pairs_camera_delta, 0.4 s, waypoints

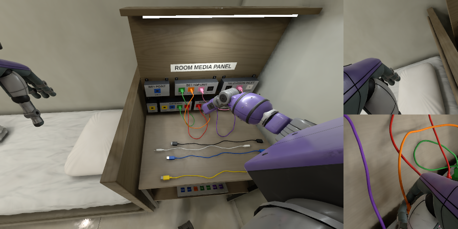R 253 -33 762, 32 -3 95, -84 45 30, 0, tips 17 42 107, 19 51 108, 7 45 63, -10 43 56. L -321 -23 287, 0 70 72, 45 64 -62, 96, tips 15 12 123, 21 -106 124, 4 -106 125, -13 -107 122. Base. Head -27 46. Camera 1376, 0 -70 -72

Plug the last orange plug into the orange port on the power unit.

R: position x=-4 y=+7 z=+8 thumb thumb_x=+3 thumb_y=+18 thumb_z=-12 index index_x=+4 index_y=-16 index_z=-12 ring ring_x=+0 ring_y=+0 ring_z=+0 | L: position x=+0 y=+0 z=+0 | base forward=+0 left=+0 turn_left=+0.0
